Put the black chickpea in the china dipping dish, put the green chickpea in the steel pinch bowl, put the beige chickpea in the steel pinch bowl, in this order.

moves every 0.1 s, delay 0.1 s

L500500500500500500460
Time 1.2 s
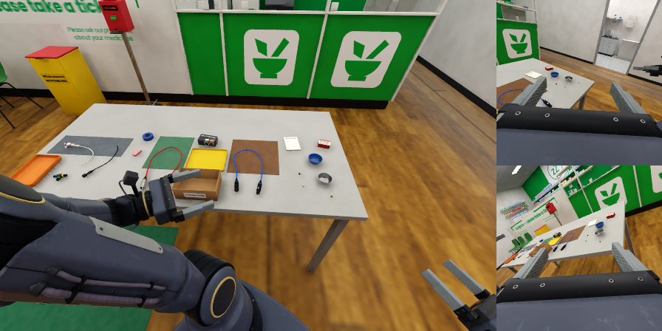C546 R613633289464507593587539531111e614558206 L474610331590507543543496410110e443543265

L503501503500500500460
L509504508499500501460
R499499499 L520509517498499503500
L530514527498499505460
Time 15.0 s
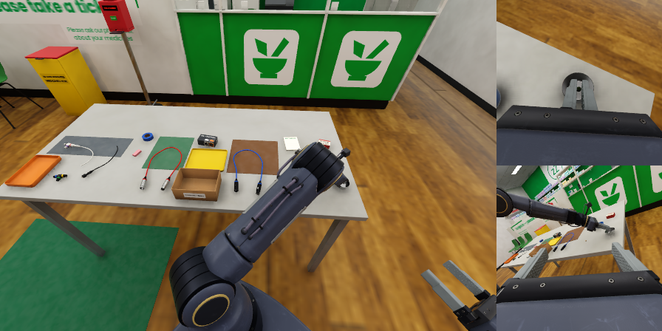C546 R613633289464507593587539531111e614558206 L606677392568570522531500405008e539587325

L502511501
L500507501500500500506
L500502500
hold
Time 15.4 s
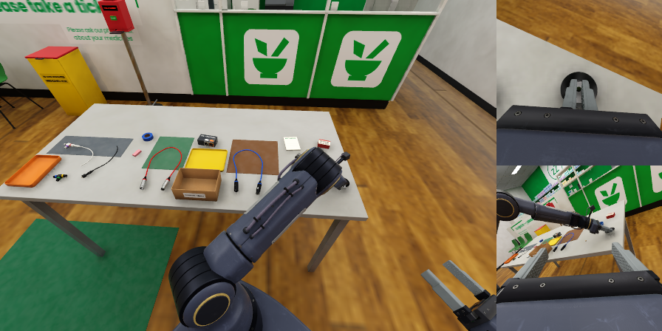C546 R613633289464507593587539531111e613558206 L608682393568570522531500405008e540591326

hold
hold
hold
L498493500
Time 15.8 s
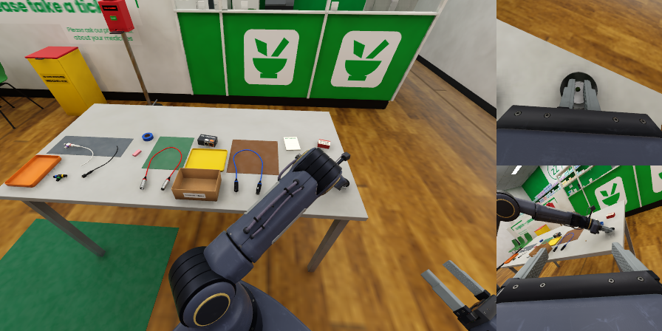C546 R613633289464507593587539531111e613558206 L608682393568570522531500405014e540591326

L496485500
L487477499500499500500
L476472498500497500500
L462476498500495500500e486468493
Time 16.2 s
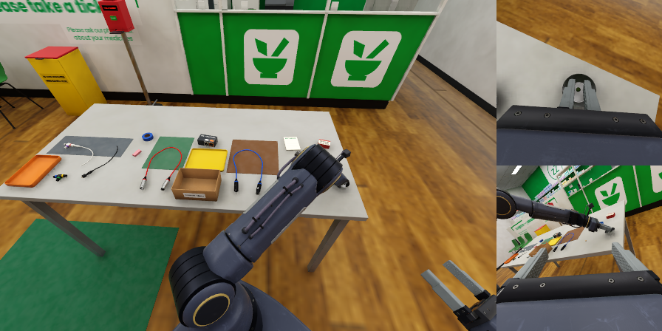C546 R613633289464507593587539531111e613558206 L606677393568570522531500405014e538587325

L454485497499494501516e484471494
L450493497499493501500
L449498497500492501500
L450505497500493501500
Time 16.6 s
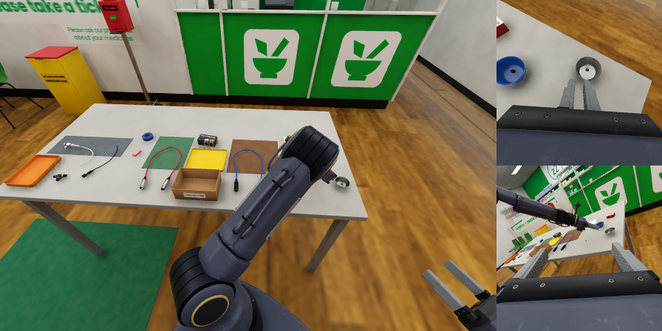C546 R613633289464507593587539531111e613558206 L588669392565571528540500408016e531573323

L452509497499494501500e487491504
L459512497499495501500
L468512498500497501500
L477511499500498501500
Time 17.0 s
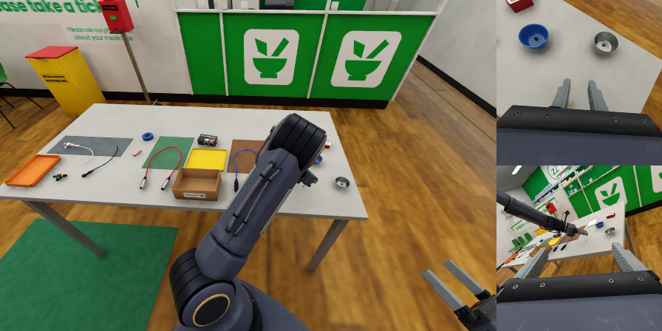C546 R613633289464507593587539531111e614558206 L571672391562572533547500412030e525568325

L488507499
L495504499
hold
hold
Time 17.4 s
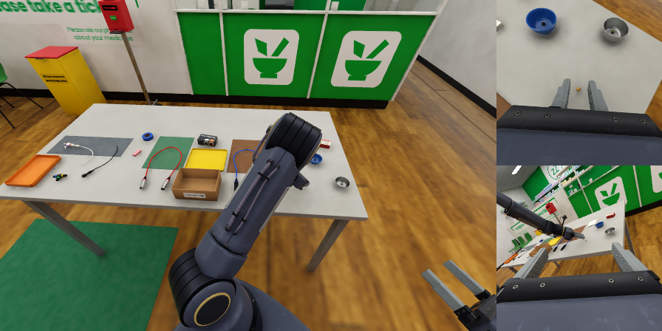C546 R613633289464507593587539531111e613558206 L563676391560572534550500413030e524569327

hold
L500505500
L501510500
L502514501
L502513501
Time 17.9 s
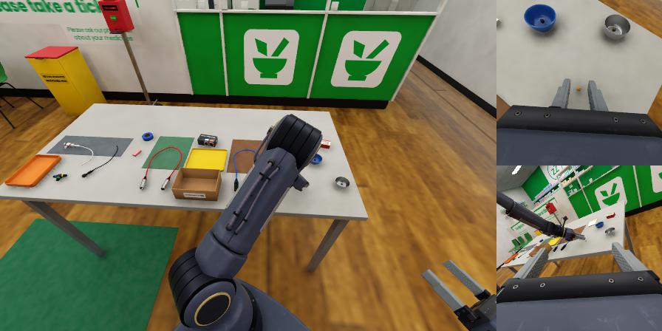C546 R613633289464507593587539531111e613558206 L563679391560572534550500413030e525571328

L501511500
L500506500500500500478
L500503500
hold
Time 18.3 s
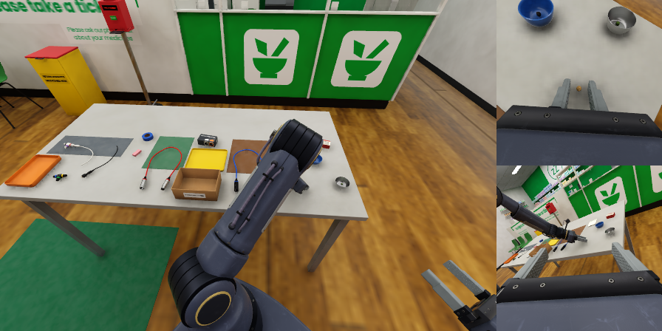C546 R613633289464507593587539531111e613558206 L564683391560572534549500413030e526575329

hold
hold
hold
L500499500500500500497
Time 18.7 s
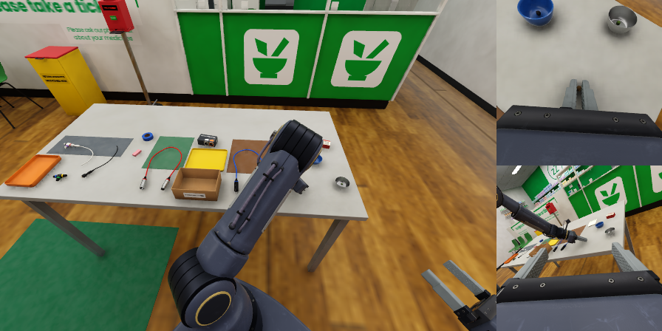C546 R613633289464507593587539531111e613558206 L564684391560573534550500413008e526575329

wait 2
L499500499
L499498499
L500492499
L504483500e499490493
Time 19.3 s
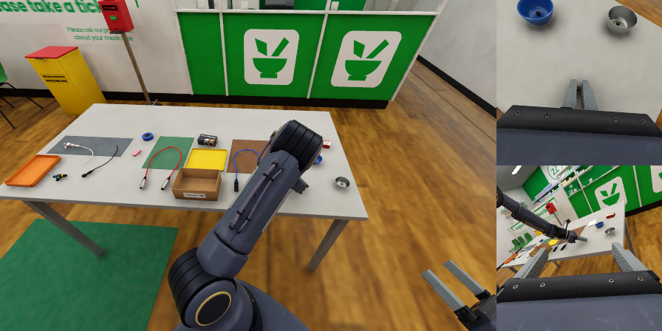C546 R613633289464507593587539531111e613558206 L564684391560573534550500413008e526575329

L515472500e499484487
L527466500499500501500e500483484
L540470500e507491484
L549480500499500502500e517502485
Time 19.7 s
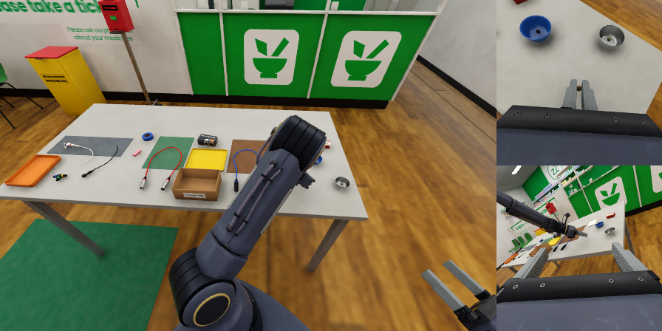C546 R613633289464507593587539531111e614558206 L569675391560573534549500413008e526569325

L553493500e526515487
L552502500499500502500
L545509500
L537513499
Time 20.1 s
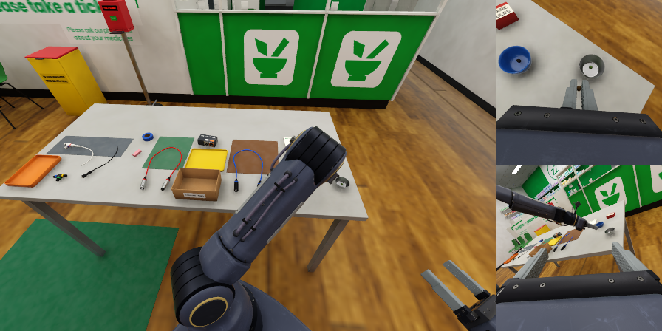C546 R613633289464507593587539531111e614558206 L592670392557575532549500413008e535574319

L523512500
L513509500
L504504500
hold
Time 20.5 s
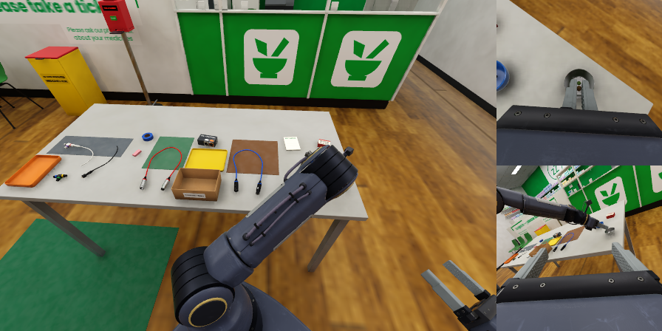C546 R613633289464507593587539531111e613558206 L604674392557576532549500413008e542582317

L499499500
hold
L499500500
L500504501499500501500
L501509502498500503500
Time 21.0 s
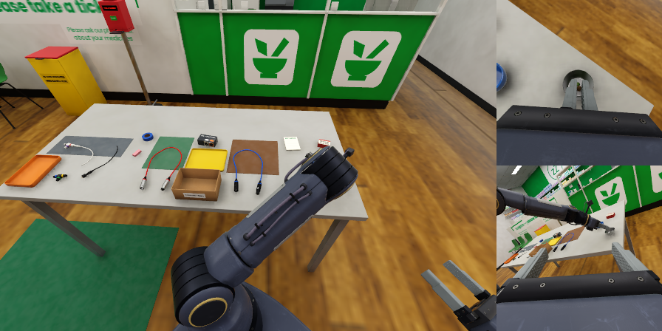C546 R613633289464507593587539531111e613558206 L605675392557575532549500413008e542583318

L502514502499500503500
L502515501499500502500
L501511501
L500506501500500500506
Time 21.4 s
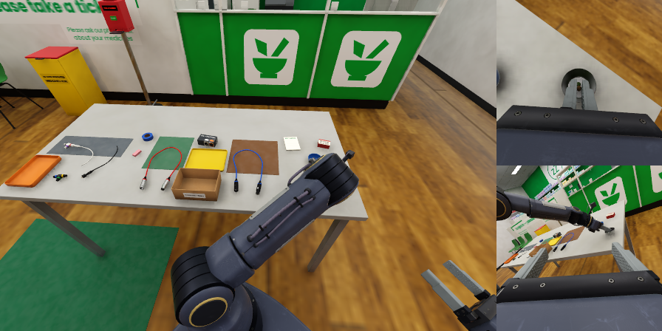C546 R613633289464507593587539531111e613558206 L606680392554578531549500413008e545589318

hold
hold
hold
hold
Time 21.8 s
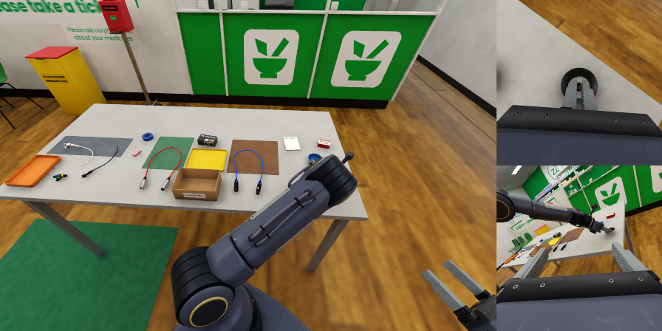C546 R613633289464507593587539531111e613558206 L606682393554578531549500413008e545590318

hold
hold
hold
L497492499
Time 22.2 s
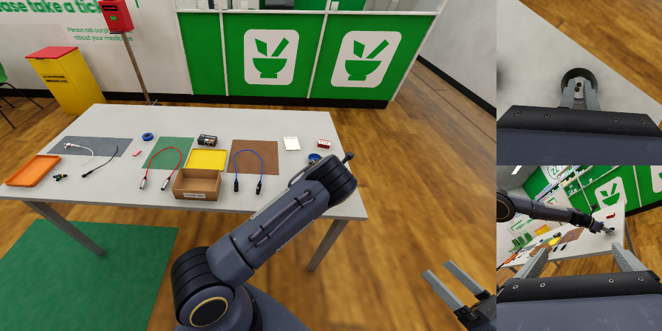C546 R613633289464507593587539531111e613558206 L606682393554578531549500413014e545590318

L495482497
L488468493e496476487
L481458490
L474455486
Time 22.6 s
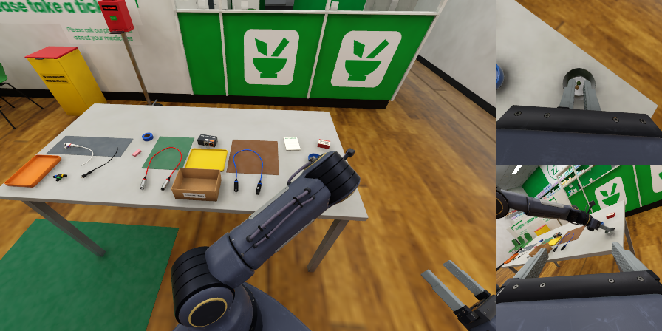C546 R613633289464507593587539531111e613558206 L605677392554578531549500413014e544584316

L470458483500500501540
L469464482500500500540
L472473485499500500540
L479481489499500500540
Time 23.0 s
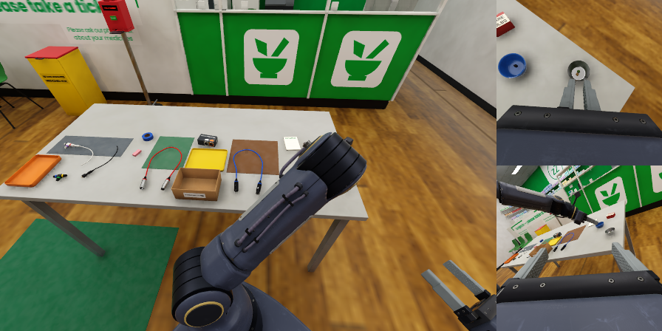C546 R613633289464507593587539531111e613558206 L594659386554578531549500413014e535566309

L487488492500500501540
L494495496500500501540
L497498499500500500540
L498499500500500500533
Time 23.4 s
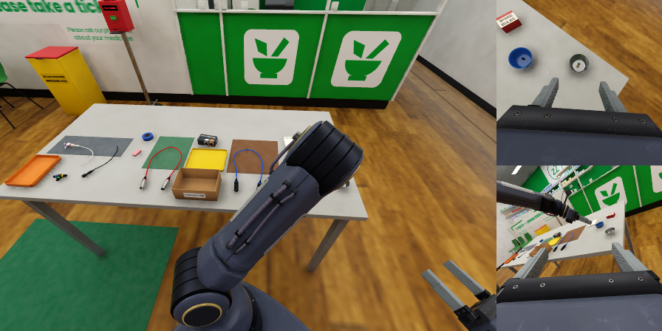C546 R613633289464507593587539531111e613558206 L587652382554578531550500413070e531559305

hold
hold
L499500500
hold
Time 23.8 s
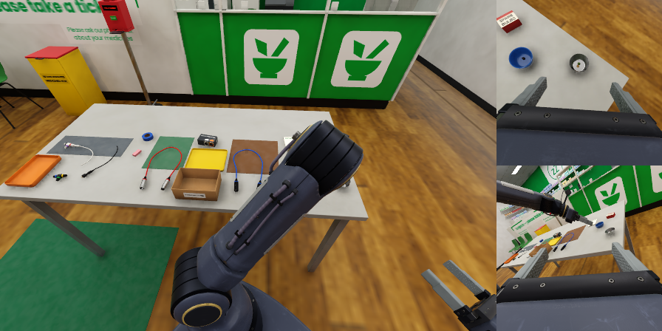C546 R613633289464507593587539531111e613558206 L587652382554578531550500413110e531559305

hold
hold
hold
hold
